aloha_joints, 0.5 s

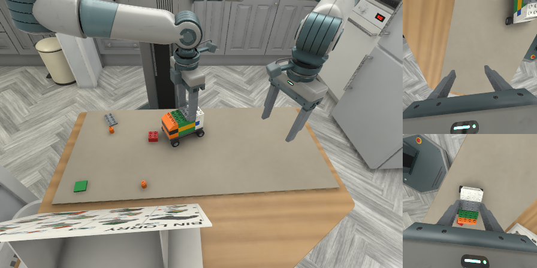R joints 96 2 -96 94 -85 83 -23, 525 113 112, 1 0 -100, 91 42 1, 63. L joints 107 50 -109 89 -79 85 -27, 649 368 159, 0 0 -100, -90 -43 0, 90. Torso joints 568. Base. Camera 1064 92 594, -67 9 -74, 8 100 5
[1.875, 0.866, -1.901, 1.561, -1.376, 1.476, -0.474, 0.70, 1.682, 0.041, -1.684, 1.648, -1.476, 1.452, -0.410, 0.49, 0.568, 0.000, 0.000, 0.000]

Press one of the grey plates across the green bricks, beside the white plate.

[1.876, 0.866, -1.900, 1.560, -1.375, 1.479, -0.475, 0.70, 1.686, 0.043, -1.681, 1.652, -1.470, 1.457, -0.408, 0.41, 0.567, 0.000, 0.000, 0.000]
